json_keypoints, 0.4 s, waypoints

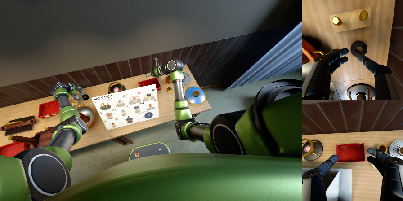R 622 -150 243, 57 7 -82, 12 -99 0, 71, tips 0 -45 145, 12 44 146, -12 44 146. L 661 454 68, -1 -1 -100, 98 -19 0, 21, tips 0 19 145, 12 -18 147, -12 -18 147. Base. Camera 96 -12 907, 43 -10 -90, -22 -98 0
{"right": {"points": [553.9, -158.6, 341.5, 616.2, -105.2, 242.8, 627.5, -195.8, 243.1], "thumb": [0.0, -44.7, 145.0], "index": [11.5, 43.7, 146.2], "middle": [-11.5, 43.8, 146.4]}, "left": {"points": [662.1, 454.7, 187.7, 681.4, 450.1, 67.6, 641.5, 457.7, 67.7], "thumb": [0.0, 19.5, 145.5], "index": [11.5, -18.2, 146.6], "middle": [-11.5, -18.2, 146.6]}, "base": [0.0, 0.0, 0.000]}

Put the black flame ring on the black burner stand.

{"right": {"points": [554.1, -158.6, 341.3, 616.4, -104.8, 242.5, 627.8, -196.4, 243.0], "thumb": [0.0, -45.5, 144.9], "index": [11.5, 44.1, 146.2], "middle": [-11.5, 44.1, 146.4]}, "left": {"points": [662.4, 453.1, 142.0, 682.4, 449.0, 22.0, 642.4, 456.7, 22.0], "thumb": [0.0, 19.3, 145.7], "index": [11.5, -18.0, 146.8], "middle": [-11.5, -18.0, 146.8]}}
